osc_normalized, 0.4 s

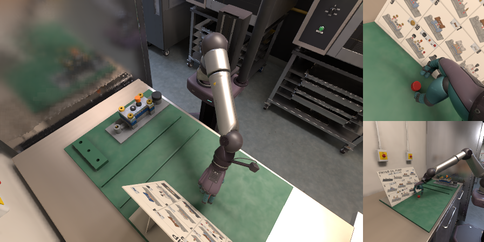R 583 397 58, 0 0 -100, 99 17 0, 46, tips 15 16 124, 23 77 125, 7 77 125, -10 40 66, -21 39 59. Base. Camera 849 449 817, -47 -38 -79, -65 76 2

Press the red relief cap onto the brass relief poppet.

[0.004, -0.013, -0.116, 0.000, 0.000, 0.000, 0.25, 0.000, 0.036, 0.000, 0.000, -0.031, 0.000, 0.000, -0.034, 0.001, 0.000, 0.000, 0.000, 0.000, 0.000, 0.000, 0.000, 0.000, 0.000]
